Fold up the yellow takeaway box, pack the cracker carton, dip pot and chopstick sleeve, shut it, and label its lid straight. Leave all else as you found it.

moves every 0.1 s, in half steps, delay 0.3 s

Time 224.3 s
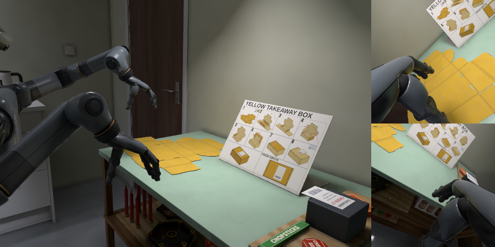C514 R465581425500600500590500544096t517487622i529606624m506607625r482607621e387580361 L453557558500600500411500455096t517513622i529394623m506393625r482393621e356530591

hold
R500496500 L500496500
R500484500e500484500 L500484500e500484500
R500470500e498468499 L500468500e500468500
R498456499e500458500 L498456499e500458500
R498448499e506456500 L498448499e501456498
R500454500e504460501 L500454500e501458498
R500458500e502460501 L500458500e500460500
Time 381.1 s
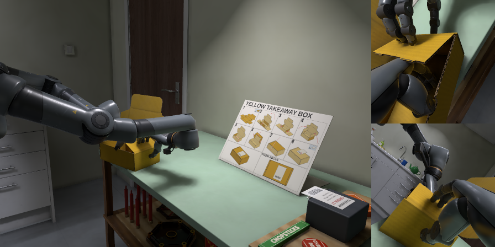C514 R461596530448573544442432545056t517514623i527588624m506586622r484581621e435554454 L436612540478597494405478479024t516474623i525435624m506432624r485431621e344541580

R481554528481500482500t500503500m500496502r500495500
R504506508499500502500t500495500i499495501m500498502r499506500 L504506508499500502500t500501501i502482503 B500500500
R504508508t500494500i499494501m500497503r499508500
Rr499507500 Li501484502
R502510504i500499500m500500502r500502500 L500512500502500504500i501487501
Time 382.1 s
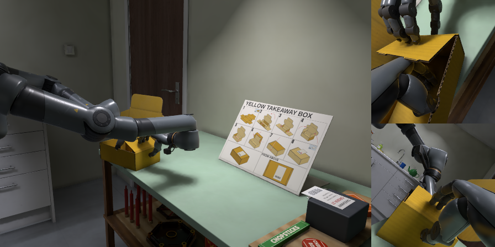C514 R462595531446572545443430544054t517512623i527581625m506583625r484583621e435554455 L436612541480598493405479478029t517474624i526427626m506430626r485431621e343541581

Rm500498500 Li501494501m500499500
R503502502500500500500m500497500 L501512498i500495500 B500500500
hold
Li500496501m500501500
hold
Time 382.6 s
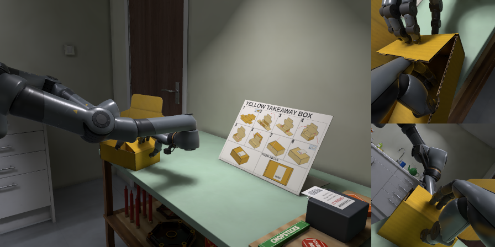C514 R462595530447572545443430544054t517512623i527582624m506583625r484582621e435554455 L437612541480598493405479478029t517474623i526428625m506430625r485431621e343541581

R500504500 Li500496501
R502502501m500498499 Li500497501m500501500
Lm500501499
hold
Li500498500
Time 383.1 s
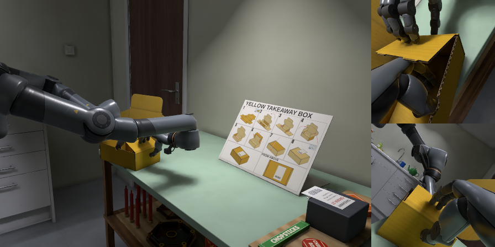C514 R462595531447572545443430544053t517512623i527582624m506582625r484582621e435554454 L437612541480598494405479479027t517474623i526430625m506431625r485431621e344540580

Rt500498500i500501500m500501500r500501500
Rt500493500i501507500m500507500r499507500 L496512499491494499500
Rt500492500i501508500m500510500r499508500 L496512502480484494500i500499500
R496504502m500510500 L495512504472480491500
R491510503498498499500i500502500m500507500 L493510503472480488500
R493510500 L490512500471480490500i500501500m500499501
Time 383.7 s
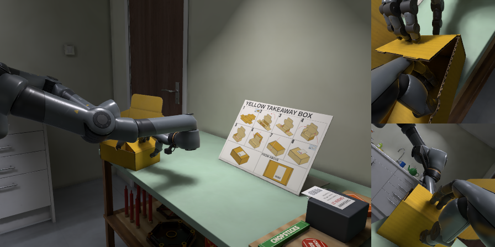C514 R462595531447572545443430544064t517506623i527588625m506587624r484588621e435554455 L437612541483598486405480475026t517474623i526431625m506432624r485431621e341542581

R494506498 L490512500471478490500i500502500
R495504494 L488512499471478490500i500502500
R493504493m500499500 L487512498469478488500r500496502
R492506494498500499500m500498500 L486512495468478490500i500501500r500495502
R489508495497500498500m500497500 L485510494468478490500
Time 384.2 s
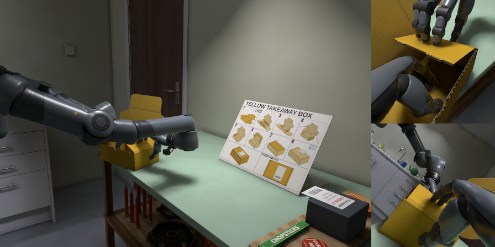C514 R460596530447572544442431544072t517504623i528590625m506594624r484590621e434557452 L437611541502592460409485461026t517474623i526431625m506431625r486435619e330548584

R489512495m500497500 L485510494468478490500r500494503
R487514494497498498500m500497500 L486508493468478490500e456530494
R488512496495498497500m500497500 L488510492477484494500r500494503
R488512496 L487512486
R491512499497500498500m500497500 L490514486
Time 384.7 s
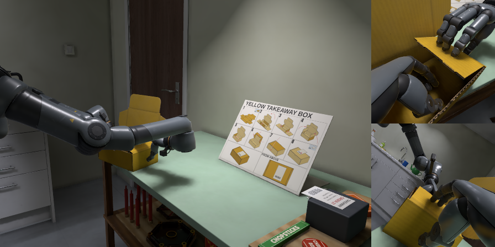C514 R458598528448574542441433545071t516504623i528590625m506592624r484590621e433562447 L435609541520579442416484449026t517474623i525432625m506431625r486432620e318555583

R494514498497500498500 L493516485
R494512501497498498500m500498501 L494516488r500497502
R495512504497498498500i500499501 Lt500502501
L495514494
R501506503498500499500
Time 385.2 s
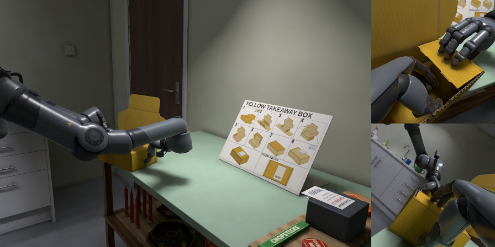C514 R455601528449577539439436547070t516504623i528590625m506589625r484590621e431564445 L433609538523577440417484447025t517473623i525432625m506431625r486432621e316557583

Ri500500499
hold
Rt500503501i500502500r500498500
R501500513502500501500t500506500m500500499r500495500 L497516498
R501500523503500502500i500502500 L497520498r500495502
R500504524498500496500r500495500
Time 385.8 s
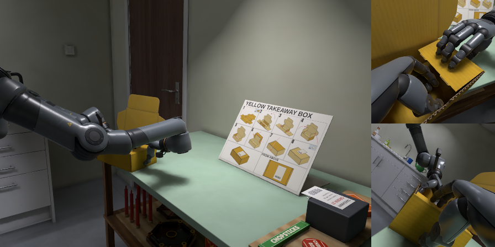C514 R455602528450577538439437547070t516504623i528590624m506589625r484590621e431564445 L433609538523577440417483447026t517475624i525432625m506431625r486432621e316557583

R497508515490502486500t500503500i500499500m500498500r500499500
R496510509485502480500t499508500i500497500
R495512507483500479500t499508500 Lt500499500r499493502
R497514505483500479500t500507500i500497500m500497500r500498500
R497514505485500480500i500497500
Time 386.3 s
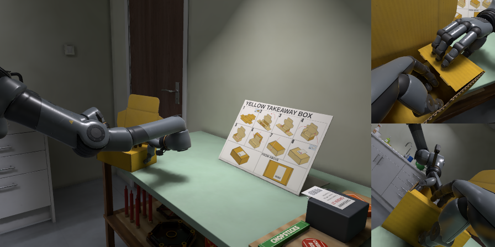C514 R455602531454582536436442550067t518506623i528592625m506589624r484585621e431564446 L433609538523577440416484447027t517475624i525432625m506431625r486433621e316557583

R498514503485500480500t499506500i500497500m500496500
R499514504485498483500t499506500i500497500m500496500r500498500 Lr499493502
R501516503485498483500r500497500
R502514501485500483500t500506500i500497500m500497500r500499500 L497520498r499493502
R502514501487500484500m500497500r500499500e507492490 Lr499492502
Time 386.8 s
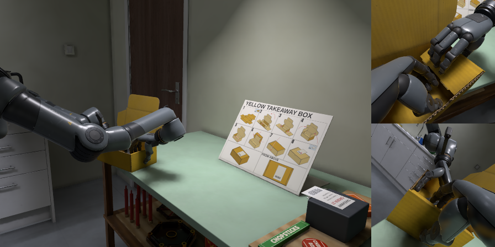C514 R455605531472593523426464557058t517512623i527587625m506585624r484583621e432564444 L433609538523577440416484447026t517474624i525432625m506431625r486433621e316557583

R503512499487500484500t501505500i500497500m500496500r500499500e507492493
R503510499487500484500t501505500i500497500
R504508498489500485500m500496501 Lr499492503
R506504499489500485500t500504500i500497500r500499500
R506502499489500488500t500504499i500497500m500497500
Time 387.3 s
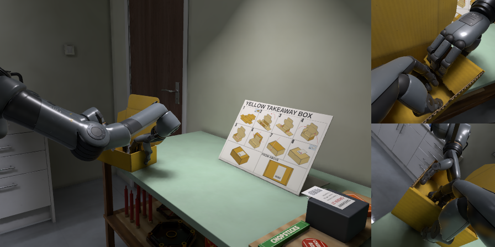C514 R455608531486598511422483560049t517517623i527583625m506581624r484581621e433563443 L433609538523577440416484447026t517474624i525432625m506431625r486432620e316557583

R507498497492500490500t500504499i500497500m500497500
R508496496494500491500t500504500i500497500m500496500r500499500 L497520498
R507496497
Ri500497500
Rt500502499i500496499m500495499r500499500
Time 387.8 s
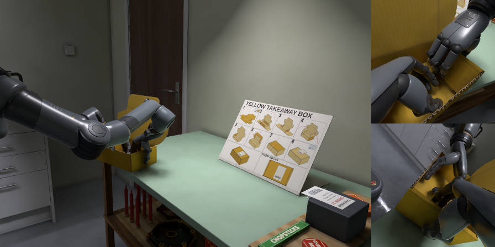C514 R456607530499600501421498561039t518524623i527580625m506579625r484580621e434561442 L433609538523577440416484447026t517474624i525432625m506431625r486432620e316557582

Rt500503499 Lr499491503
Ri500497500
R502502501r500499500 L502502501500500500500
Ri500498500m500496500
Rt500502500i500498500 Lt500501500
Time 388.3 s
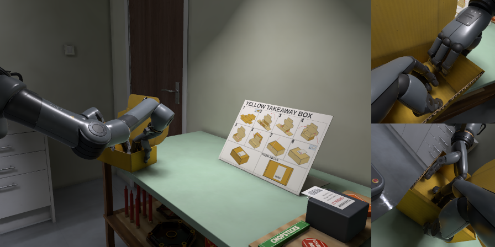C514 R457607530499600501421499561033t518527622i526577624m506576624r485579621e434561442 L433609538523577440417484447026t517474624i525432625m506431625r486432621e316557583

Rt500504500i500497500r500499500
Rt500506499i500497500m500496499 Lr500495502
Rt500507499i500496500r500499500 Lr500495501
Rt500508498i500495499m500495499r500499500 L501512498496500502500r500496501
R501502498t501509498i500495499m500495499r500498500 L499518497
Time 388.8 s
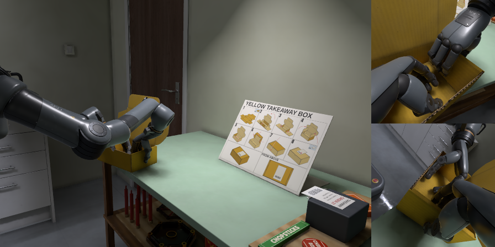C514 R457607530499600501421499561032t518527623i526575625m506575625r485578621e434561442 L433609538523577441416485447025t517474624i525432625m506431625r485429622e316557583

Rt501510497i500495499m500495499
R502502501t501511497i500495499r500498500 Lr500495501
Rt501512497i500495499m500496499r500498500
Rt502512497i500495499m500496499r500498500
Rt502512497m500496499r500498500 Lr500496502
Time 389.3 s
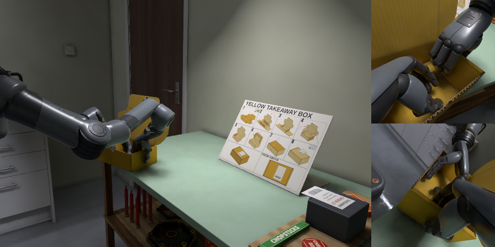C514 R457607529499600501421499561025t517530622i526571624m506571624r485576621e434561442 L434609538523577441416485447026t517474624i525432625m506431625r485431621e316557582

R498500503t502514496i500495499m500495499r500497500 L497516498
R498496503497502501500t502515496i500494499
R498492503t502516495i500493499m500495499r500497500
R498492503498502499500t502517495i499492499m500494499r500497499
Rt502519493i499491498m500493498r500497499
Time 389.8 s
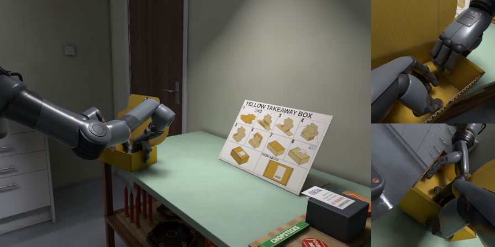C514 R457607529499600500421499562021t517532622i526569624m506569624r485572621e434561442 L434609538523577441416485448026t517474624i525432625m506431625r486432621e316557582

Rt503521493i499491498m500492498
R501494503t503522492i499490497
Rt503523491m500492497r500499500
Rt503524491i499489497m500491497
R498492503i499489497r500498500
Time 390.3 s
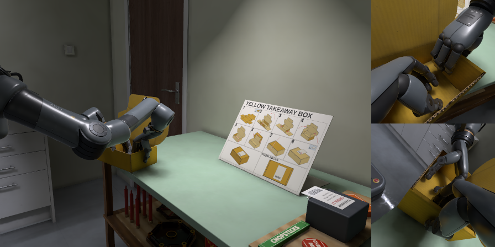C514 R457607529500600499422500562019t517532623i525568624m506568625r485569620e434561441 L434609538523577441416485448026t517474624i525432625m506431625r486432621e316557582

R499490504 Lr500494502
R501486503503498499500
hold
R499490504 L495516497
hold
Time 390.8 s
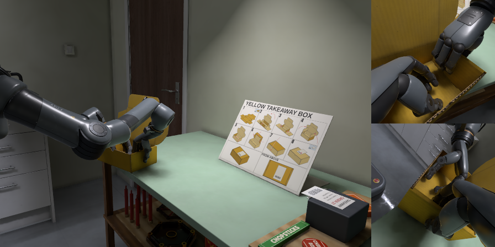C514 R457606529500600500421500562018t517533623i525567624m506568625r486567620e435561441 L434609538523577441416485448026t517474624i525432625m506431625r486432621e316557582

Rt504524490i499489497m500491497r500498500 Lr499493502
hold
hold
hold
hold
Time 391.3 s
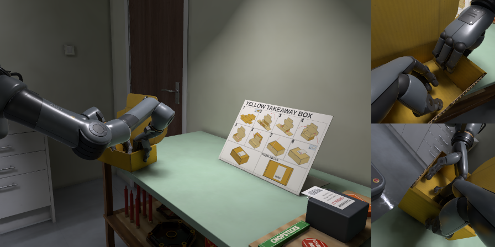C514 R458606529500600500421500562015t517534623i525566624m506566624r486566620e435561441 L434609538523577441416485447026t517474624i525432625m506431625r486432621e316557582

R498490506500502500500
R497488505r500498500
R497488505t503524491i499491498m500492498 Lr499492503
hold
Rt504524490r500498500
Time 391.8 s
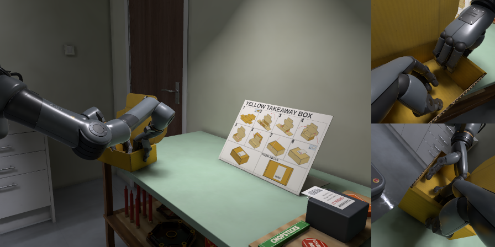C514 R458606528500600500422500562013t517535622i525564623m506565624r486565620e435561441 L434609538523577441416485447026t517474624i525432625m506431625r486432620e316557583

hold
R498492506
Rr500498500 Lr499491503
hold
Rr500498499
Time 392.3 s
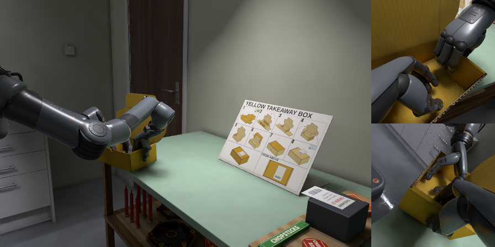C514 R458605528500600500422500562011t517536623i525563624m506564625r486564620e435561441 L434609538523577441416485447026t517474624i525432625m506431625r486432620e316557583

R498498506r500497499 Lr499491504
R498502506
R497506505r500498500 Lr499491503
R497508505 Lr499490503
R497510505
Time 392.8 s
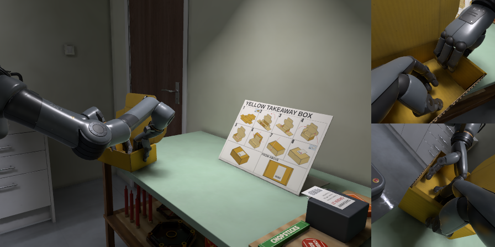C514 R458606528500600500422500562011t517536623i525563624m506563625r486563620e435561441 L434609538523577441416485447026t517474624i525432625m506431625r486432621e316557583

R497514505r500497499 Lr499490502
R497518505
R497524505i500493498
R497530505m500495498r500498500 Lr499492502
R497534505t502523491i499491497m500494498
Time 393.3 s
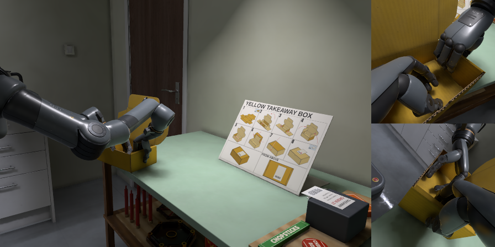C514 R458607528500600501422500562010t517536623i525562623m506563624r486562620e434561441 L433609538523577441416485447026t517474624i525432625m506431625r485430622e316557582

R498536503 Lr500493502
R497538505 Lr500494502
Rr500497499
R498534503 Lr500495501
R498532503
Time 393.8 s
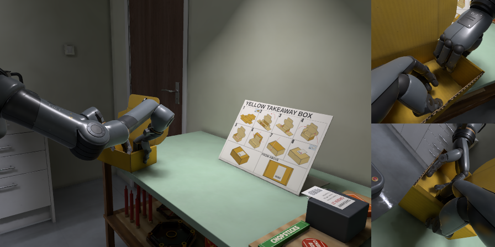C514 R458608529501600501422500562010t517535623i525561623m506562623r486562621e434562441 L433609538523577441416485447025t517474624i525432625m506431625r485430622e316557582

hold
L500516500r500496502
hold
R505506503499500502500t503523491i499493498 Lr500497502
R505510503506500512500t503520492i500494498m500496498r500498500
R502518501516500526500t502517494i500495499m500497499 Lr500497501
R499512497522500532500i500495499m500496499
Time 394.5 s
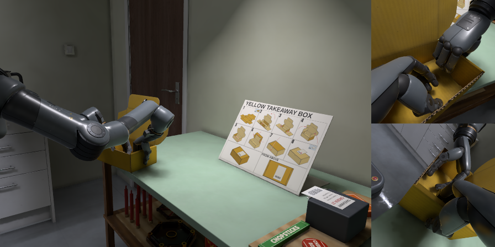C514 R458609529500600502422499562006t517538622i525560623m506560623r486561620e434562441 L433609538523577441416485447026t517474624i525432625m506431625r485431621e316557582

R499508497522500535500t501514495r500498499
R501502498522498535500t502513496i500495499r500497499
R501496498523498533500t502512496
R502492497523500533500 L498514496
R503488495523500533500i500496498m500497499
